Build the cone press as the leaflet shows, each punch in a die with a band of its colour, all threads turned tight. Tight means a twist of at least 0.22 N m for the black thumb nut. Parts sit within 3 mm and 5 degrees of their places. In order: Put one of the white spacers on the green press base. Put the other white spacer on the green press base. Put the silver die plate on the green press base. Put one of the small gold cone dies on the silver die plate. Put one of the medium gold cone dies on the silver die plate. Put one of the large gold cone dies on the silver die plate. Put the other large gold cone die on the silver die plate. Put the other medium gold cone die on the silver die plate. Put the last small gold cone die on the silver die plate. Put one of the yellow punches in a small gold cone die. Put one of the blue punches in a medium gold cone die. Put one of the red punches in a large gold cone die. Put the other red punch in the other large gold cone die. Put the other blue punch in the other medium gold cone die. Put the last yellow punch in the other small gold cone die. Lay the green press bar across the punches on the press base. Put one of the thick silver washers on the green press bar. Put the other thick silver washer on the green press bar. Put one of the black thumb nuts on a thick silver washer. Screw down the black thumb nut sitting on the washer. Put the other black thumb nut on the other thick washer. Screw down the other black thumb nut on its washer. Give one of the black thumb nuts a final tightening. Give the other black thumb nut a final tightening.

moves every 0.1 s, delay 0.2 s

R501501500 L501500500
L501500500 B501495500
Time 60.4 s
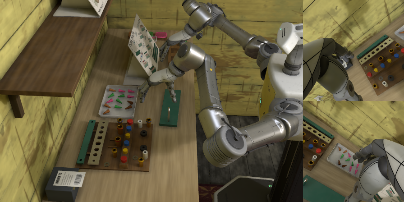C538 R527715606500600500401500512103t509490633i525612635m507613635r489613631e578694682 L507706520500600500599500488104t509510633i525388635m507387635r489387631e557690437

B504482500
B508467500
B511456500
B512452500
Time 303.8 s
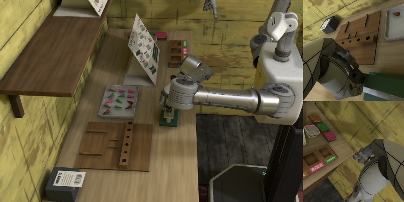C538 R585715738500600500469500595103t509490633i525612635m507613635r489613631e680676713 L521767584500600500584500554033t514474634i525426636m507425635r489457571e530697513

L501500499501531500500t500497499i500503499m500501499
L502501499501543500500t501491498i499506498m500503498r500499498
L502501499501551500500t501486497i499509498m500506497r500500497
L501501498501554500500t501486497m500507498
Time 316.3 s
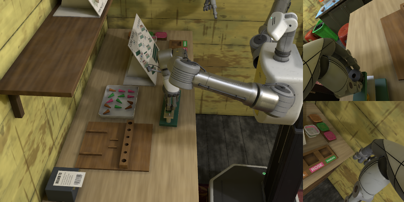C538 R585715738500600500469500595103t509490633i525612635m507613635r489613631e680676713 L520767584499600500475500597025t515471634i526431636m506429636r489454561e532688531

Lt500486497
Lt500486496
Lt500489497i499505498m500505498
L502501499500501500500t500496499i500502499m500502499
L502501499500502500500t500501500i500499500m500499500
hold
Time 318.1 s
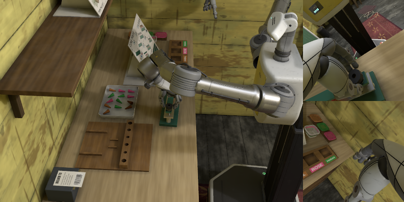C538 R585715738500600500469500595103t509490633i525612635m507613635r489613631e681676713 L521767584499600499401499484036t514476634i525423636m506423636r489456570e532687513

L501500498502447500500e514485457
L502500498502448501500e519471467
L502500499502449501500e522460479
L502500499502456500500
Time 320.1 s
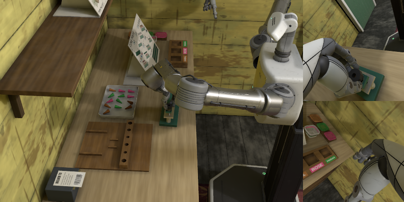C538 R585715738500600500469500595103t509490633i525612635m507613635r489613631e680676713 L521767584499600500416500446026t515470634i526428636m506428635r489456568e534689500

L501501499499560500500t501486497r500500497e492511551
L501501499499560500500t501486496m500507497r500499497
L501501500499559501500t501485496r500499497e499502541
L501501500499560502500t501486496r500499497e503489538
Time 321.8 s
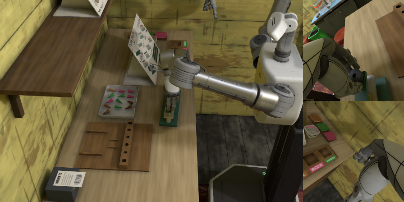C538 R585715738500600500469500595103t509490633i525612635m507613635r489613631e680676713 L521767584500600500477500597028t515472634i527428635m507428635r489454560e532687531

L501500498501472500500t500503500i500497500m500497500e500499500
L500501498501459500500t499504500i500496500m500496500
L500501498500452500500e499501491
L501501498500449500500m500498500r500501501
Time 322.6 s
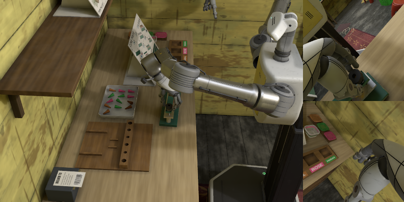C538 R585715738500600500469500595103t509490633i525612635m507613635r489613631e680676713 L521767584499600500405499531037t514476634i526423636m507423636r489455563e532688525

L501501498501447499500r500501505e504506450
L501501498501447500500
L501500498501447500500e515483456
L502499499502448500500r500500501
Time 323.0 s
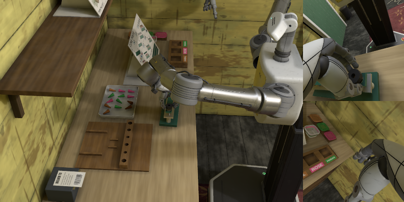C538 R585715738500600500469500595103t509490633i525612635m507613635r489613631e681676713 L521767584500600499410499456036t514475634i526423636m507423636r489456570e533688507

L502499499502449501500e522460479
L502500499501455501500
L502500499501464501500e521452512
L501500499501479500500
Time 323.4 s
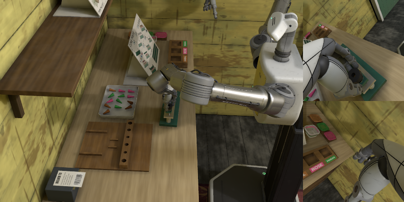C538 R585715738500600500469500595103t509490633i525612635m507613635r489613631e681676713 L521767584500600499464499407036t514475634i526423636m507423636r489456571e540677494

hold
hold
hold
L502501499501501501500t500497500i500503500m500503500
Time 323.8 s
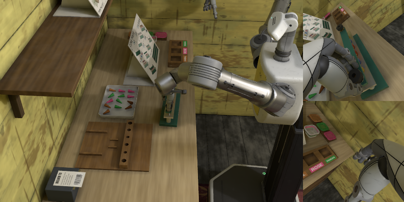C538 R585715738500600500469500595103t509490633i525612635m507613635r489613631e680676713 L521767584501600500490500401036t514475634i526423636m507423636r489456571e546664497

L502500501501502502500t501494500i500506500m500506500
L501500501500504501500i500506500
L501501500500507500500t501495500i500507500m500506500
L500501499500518500500t500500499i500507499m500501499e488529488
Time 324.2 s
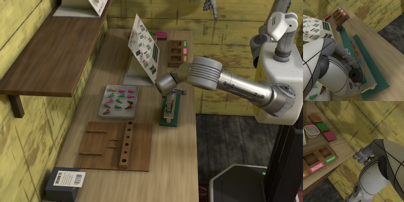C538 R585715738500600500469500595103t509490633i525612635m507613635r489613631e680676713 L521767584499600500487500401029t515472635i526427636m507427636r489456571e546665497

L500501498500532500500t500498499i500502499m500502499e482542490
L500501498500546500500t501492498i499503499m500504498r500500499
L500501499500555500500t501486497i499506498m499507498r500500497e477544521
L500501499499559500500t502483496i499508498m499509497
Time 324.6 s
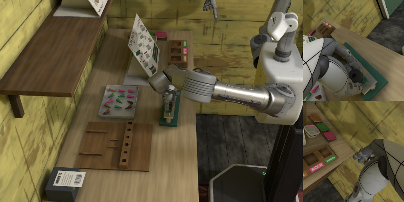C538 R585715738500600500469500595103t509490633i525612635m507613635r489613631e680676713 L521767584499600500446499416027t515472634i526429636m507428636r489456571e539681493

L501501500499560500500t501485497i499509498r500500497e483525547
L501501500499560500500t501485497r500500497
L501501500499560500500t501485496r500500497e491513551
L501501500498560500500t501485496r500499497e496506548
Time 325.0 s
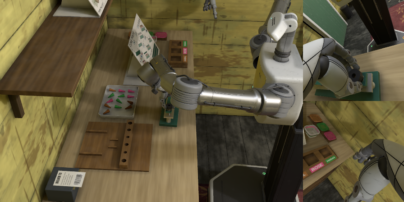C538 R585715738500600500469500595103t509490633i525612635m507613635r489613631e680677713 L521767584499600501401499486025t515471634i526430636m506429636r489456567e531693509

L501501500498560501500t501485496r500499497
L501501500499560501500t501485496r500499497e503491537
L502501500499559501500t501485496r500499497e505484531
L502501500498552501500t501485496r500499497e506483522
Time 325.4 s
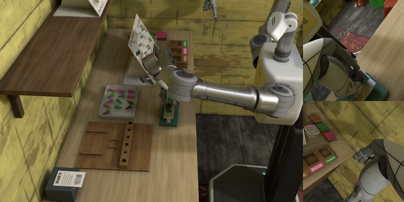C538 R585715738500600500469500595103t509490633i525612635m507613635r489613631e680676713 L520767584499600501418499558025t515471634i526431636m506429635r489455564e530695522

L502501500499542501500t501484496e507480515
L502501499499524501500t501484496r500499499
Lt501485496
L502500499500502500500t501484496
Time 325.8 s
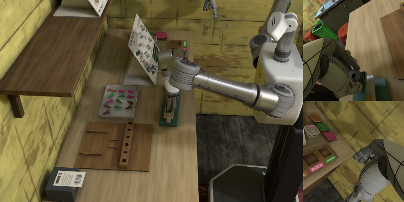C538 R585715738500600500469500595103t509490633i525612635m507613635r489613631e680676713 L520767584499600501473499596025t515471634i526431636m506429635r489454561e532688531

Lt501484496
Lt501484496
Lt500488497i499506498m500506498
L502501499500501500500t500496499i500502499m500502499
Lt500501500i500499500m500499500
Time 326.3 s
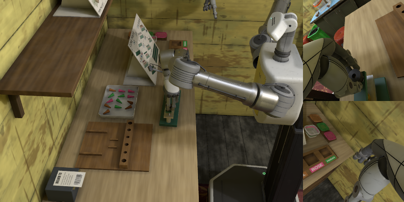C538 R585715738500600500469500595103t509490633i525612635m507613635r489613631e680676713 L520767584499600501476499597025t515471634i526431636m506429636r489454561e532687531

hold
L502500499500498501500i500499500m500499500
L502501499500485500500t500501500i500499500m500499500
L501501499500470500500t500502500i500497500m500497500e500501501
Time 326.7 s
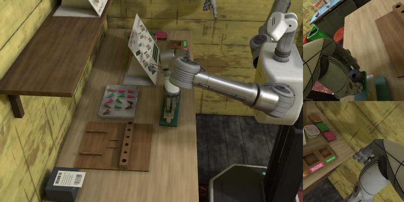C538 R585715738500600500469500595103t509490633i525612635m507613635r489613631e680676713 L521767584499600500476499597029t515473635i526429636m507428636r489454561e532687531

L500501498501456500500t499504500i499493500m500495500r500501503
L500500498501448500500t500503500i499493500m500497500r500501506e499500489
L501500498501444499500t500501500i499496500
L501500498501443499500t500499500i500500499r500501506e499498474
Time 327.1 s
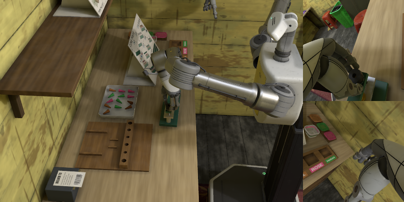C538 R585715738500600500469500595103t509490633i525612635m507613635r489613631e680676713 L521767584499600500426499568037t514476635i526423636m507423636r489454563e532688529

L501501497501443499500r500501505
L501500497501443500500i500501500r500502504
L501501498501443500500e504503448
L501500498502443500500
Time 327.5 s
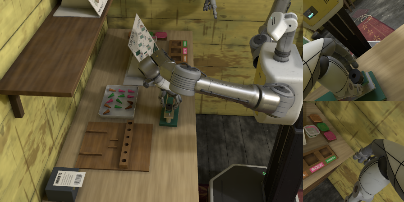C538 R585715738500600500469500595103t509490633i525612635m507613635r489613631e680676713 L521768584499600500400499502036t514476635i525423635m507424636r489456570e532687519

L501501498502443499500
L502500498502444500500
L502500499502451500500e520466477
L502499499502461500500
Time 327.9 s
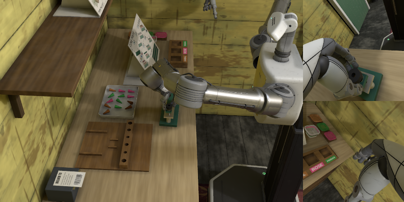C538 R585715738500600500469500595103t509490633i525612635m507613635r489613631e681676713 L521768584499600499432499427036t514475635i525423636m507424636r489457571e536685499

L501500499501478500500
hold
L501501498501499501500r500500501
hold
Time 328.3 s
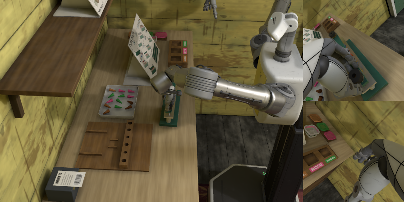C538 R585715738500600500469500595103t509490633i525612635m507613635r489613631e680676713 L521767584500600500472500404036t514475635i525423636m507424636r489457571e542672494

hold
hold
hold
L501501500
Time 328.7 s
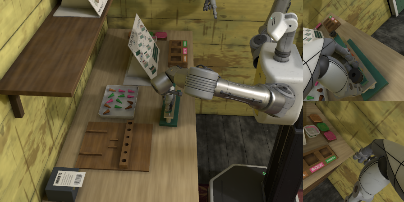C538 R585715738500600500469500595103t509490633i525612635m507613635r489613631e680676713 L521767584499600501472500404036t514475635i525423636m507424636r489457572e543672493

hold
hold
hold
L501501500499501500500t501495500i500504500m500504500
L501501501499502499500t501494500i500506500m500506500
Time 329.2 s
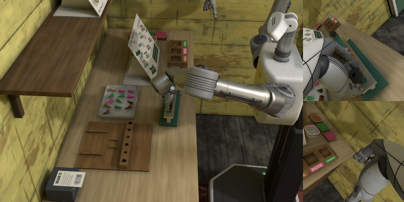C538 R585715738500600500469500595103t509490633i525612635m507613635r489613631e680676713 L521767584499600501472500404036t514475635i525423636m507424636r489457572e543672493

L501500501500503499500t501494500i500506500
L500500499500506500500t500499500i500506500m500506500
L501501499500518500500i500506499m500501499e491519501
L501501499500531500500t501496499i500502499m500502499
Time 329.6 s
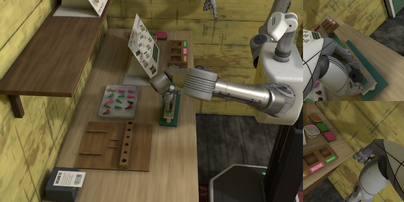C538 R585715738500600500469500595103t509490633i525612635m507613635r489613631e680676713 L521767584500600500469500405028t515473635i525429636m507428636r489457572e542673494

L500501499500543500500t501490498i500502499m500504498r500500498e481536517
L499501499500551500500t502484496i499503499m500506498r500500497e481531531
L500501500500555499500t502483495i499507498m500508497
L501501501499556500500t501484496r500500497e486521547
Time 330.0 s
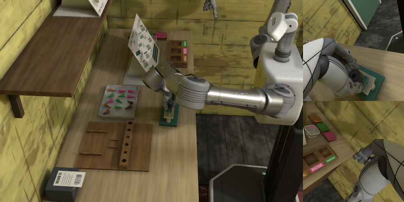C538 R585715738500600500469500595103t509490633i525612635m507613635r489613631e680676713 L521767584499600500427499431026t515472635i526430635m507429636r489457571e537684496

L501501501499556500500t501485496r500500497e491513549
L501500501499556500500t501485496r500500497
L501500501499556500500t501485496r500499497e497507542
L502501501500556500500t501485496r500499497e500500537
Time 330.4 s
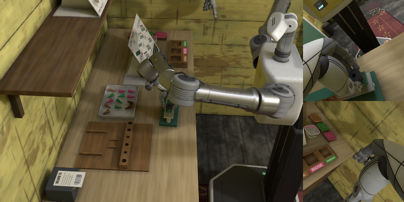C538 R585715738500600500469500595103t509490633i525612635m507613635r489613631e680677713 L521767584500600500400500506025t515471634i526431635m507429635r489457567e531693513

L502501502500556501500t501485496r500499497e504488534
L502500501499555501500t501485496r500499497e505486527
L503500501499549501500t501485496r500499497e506483520
L503500501499539501500t501485496e507481514
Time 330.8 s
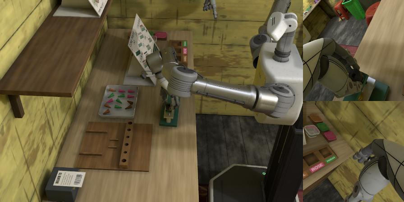C538 R585715738500600500469500595103t509490633i525612635m507613635r489613631e681676713 L520767584500600501435500576025t515470634i526430635m507428635r489456563e530693527

L503500500500523501500t501486496m499509497r500499498
Lt501486496r500499499
Lt501486496
L503500500500500500500t501486496m500509497
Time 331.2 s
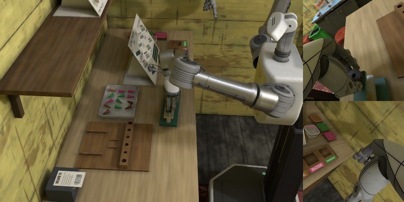C538 R585715738500600500469500595103t509490633i525612635m507613635r489613631e680677713 L520768585500600500476500597025t515470634i526430635m507428635r489454560e532687532

Lt501489498i499506499m500507498
L503500500500501500500t500496499i500502499m500502499
L503500500500502500500t500501500i500499500m499500500
Lm500499500
L502501500501497500500t500501500i500499500
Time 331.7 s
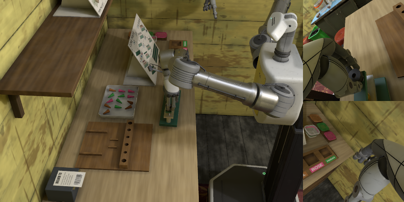C538 R585715738500600500469500595103t509490633i525612635m507613635r489613631e681677713 L520767585500600499477501597027t515471634i526429635m507427636r489454560e532687532

L502501499501484501500t500501500m500499500
L501501499500470501500t500503500i499498500m500497500e500500501
L501501499500457500500t499504500i499497500m500496500
L501500498500448500500t500503500i499497500m500497500e499500490
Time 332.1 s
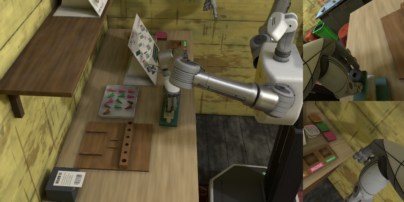C538 R585715738500600500469500595103t509490633i525612635m507613635r489613631e681677713 L521767585500600500463500593030t515472634i527427636m507426636r489454560e532688532

L500500497501444500500t500501500r500501502e499497482
L500500497501443500500r500501505
L501501497501443500500r500502508e501494466
L501501497501442500500r500502507e501500456
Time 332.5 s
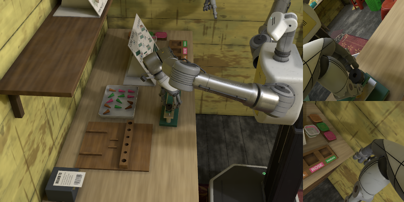C538 R585715738500600500469500595103t509490633i525612635m507613635r489613631e680676713 L521767585499600499406499533036t514475634i526424636m507423636r489455562e532687524

L500500498501442500500r500501505e502508446
L501500498501443500500m500501499r500501504
L501500498501443500500e512495447
L502500498502444500500
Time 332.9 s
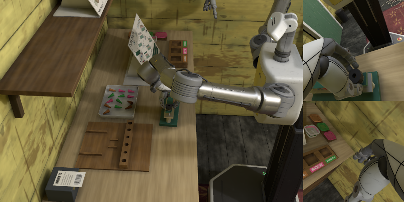C538 R585715738500600500469500595103t509490633i525612635m507613635r489613631e680677713 L521768584499600499408499461036t514475634i526424636m506423636r489456569e533688510

L502500498502451500500
L502499499502461500500e518465488
L501500499501478501500
L501500499501492501500
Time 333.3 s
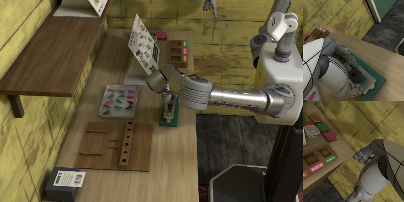C538 R585715738500600500469500595103t509490633i525612635m507613635r489613631e681676713 L521767584501600499465499406035t514475634i526424636m506424635r489457571e540678492

hold
hold
hold
hold
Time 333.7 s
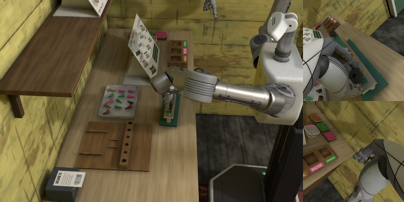C538 R585715738500600500469500595103t509490633i525612635m507613635r489613631e680676713 L521767584500600500472500404035t514475634i526424636m506424635r489457571e542675492

L502501500t501497500i500504500m500503500
L502501500500502500500t501495500i500506500m500504500
L501501500500504500500i500506500m500504500
L501500499500506500500t500499500i500506500m500504500
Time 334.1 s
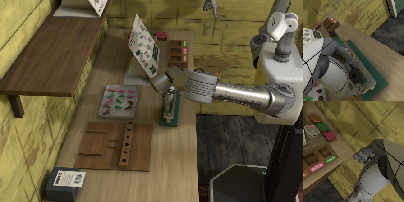C538 R585715738500600500469500595103t509490633i525612635m507613635r489613631e680676713 L521767584500600500471500404032t515474634i526425636m506425635r489457571e542675492

L501501499500517500500t500501500i500501500m500504500
L500501499500530500500t500497499i500503499m500501499e485531507
L500501499500543500500t501490498i499504499m500502499r500499498
L500501499500551500500t501485496i499507498m500504498r500500497e481531533
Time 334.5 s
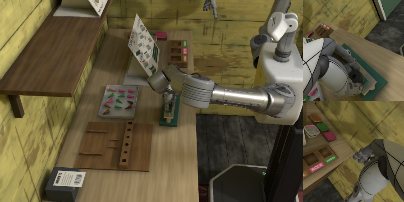C538 R585715738500600500469500595103t509490633i525612635m507613635r489613631e680676713 L521767584500600500448500415028t515473634i526430636m506429635r489457571e538683492

L501501500500555500500t501485497e483524544
L501501501499556500500t501486496i499508497m500506498r500500497
L501501501499556500500t501486497i499508498r500500497e490514550
L501501501499556500500t501486497r500500497e494508549
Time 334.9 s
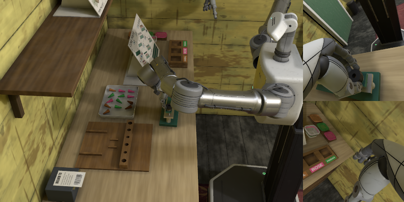C538 R585715738500600500469500595103t509490633i525612635m507613635r489613631e680676713 L521768584499600501406500465025t515471634i526430636m507428635r489457569e533692502

L502500501499556500500t501486497r500499497
L502501501499556500500t501486497r500499497e500500539
L502501501499556501500t501486496r500499497e505482536
L503501501499555501500t501486496r500499497e509471530
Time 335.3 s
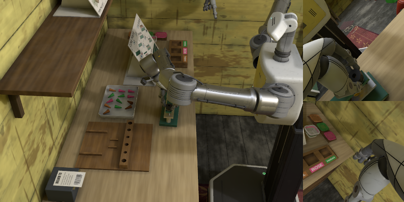C538 R585715738500600500469500595103t509490633i525612635m507613635r489613631e680676713 L521768584500600501410500545025t515471634i526431636m507429635r489456565e529697520

L503501501499549501500t501486496e507479520
L503500500499538500500t501487496r500499498
L503500500500522500500t501487497r500499499
L503501500500509501500t501487497r500499499
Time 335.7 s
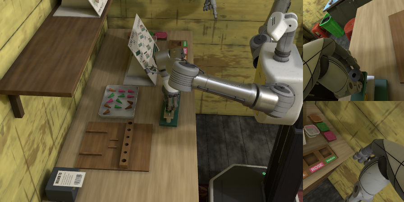C538 R585715738500600500469500595103t509490633i525612635m507613635r489613631e681676713 L521768585500600500469500595025t515471634i526430636m507428635r489455561e532690531

Lt501487497
Lt501487497
Lt500490498i499507498m500504499
L502500500500501500500t500497499i500502499m500502499
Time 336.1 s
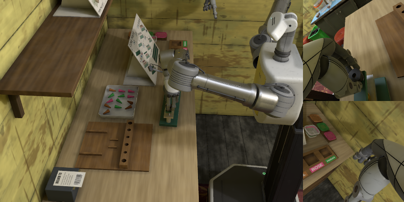C538 R585715738500600500469500595103t509490633i525612635m507613635r489613631e681676713 L521768585500600499477501597025t515470634i526430636m507428635r489454560e532690531

Lt500501500i500499500m500499500
hold
L502501499501497500500t500501500
L502501499501485500500t500501500i500499500m500499500e501498501
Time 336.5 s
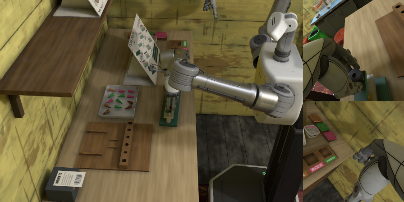C538 R585715738500600500469500595103t509490633i525612635m507613635r489613631e681676713 L521768585500600499477501597028t515472634i527428636m507427635r489454560e532690531

L501501498500470501500t500503500i499497500m500497500
L501501499500456501500t499504500i499497500e500499497
L501500498501447500500t500502500i499497500
L500500498501444500500i500497500r500501504e498500481
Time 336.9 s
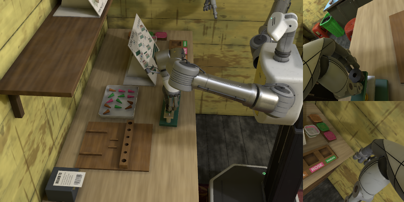C538 R585715738500600500469500595103t509490633i525612635m507613635r489613631e680677713 L521768585499600499450500586032t515474634i526426636m507425635r489454560e532690531

L500500497501443500500r500501506e500496472
L501500497501443500500i500499499r500501507
L501500497501443499500i500500499r500501506e503495458
L501501498501443499500r500501505e505497453
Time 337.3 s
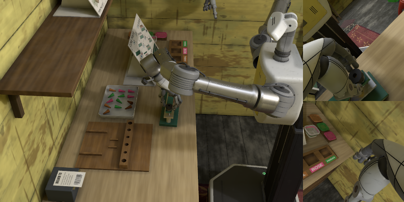C538 R585715738500600500469500595103t509490633i525612635m507613635r489613631e680676713 L521768584499600499401499512036t514475634i526423636m507424635r489455566e531689519

L500501498501443500500r500501503e507502446
L501501498501443500500
L501500498501444500500r500501501
L502499499502451501500e520466475
